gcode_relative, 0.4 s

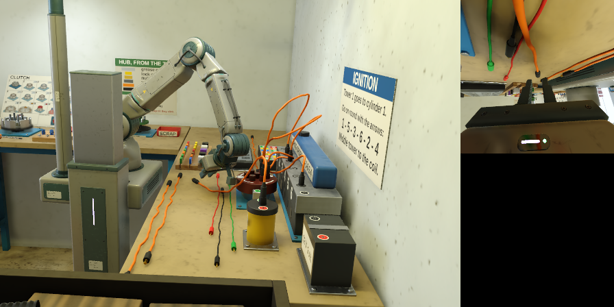R -14 -329 56, 60 48 -64, -63 78 0, 20. Base. Camera -1422 -523 512, 96 8 -26, 9 -99 4

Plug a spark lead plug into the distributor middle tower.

G91 G1 X30.1 Y25.6 Z-20.8 A0.0 B0.0 C-1.9 S20.0
